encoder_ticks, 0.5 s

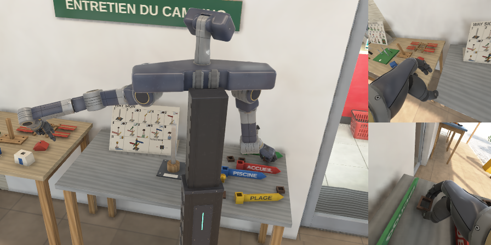R joints 58 14 -43 53 -37 -58 128, 395 -505 771, 33 -17 -93, -44 -90 0, 36, tips 15 19 124, 24 69 125, 7 70 125, -10 40 61, -21 40 55. L joints 61 71 80 38 -29 -95 -71, 314 683 1039, 15 -40 -90, -94 -35 0, 56, tips 15 -12 125, 24 -82 125, 6 -83 125, -10 -40 66, -21 -40 59. Torso joints 744. Base. Camera -1229 253 1938, 87 -13 -48, -13 -99 3
2705,2211,1561,2654,1621,1391,3501,36,15,19,124,24,69,125,7,70,125,-10,40,61,-21,40,55,2741,2854,2959,2479,1716,964,1239,56,15,-12,125,24,-82,125,6,-83,125,-10,-40,66,-21,-40,59,744,0,0,2048

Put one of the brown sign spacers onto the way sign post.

2755,2125,1583,2944,1663,1273,3185,21,16,30,122,23,64,124,6,65,123,-10,41,58,-21,41,52,2740,2854,2959,2480,1716,964,1239,56,15,-12,125,24,-83,125,6,-82,125,-10,-40,66,-21,-39,59,744,0,0,2048
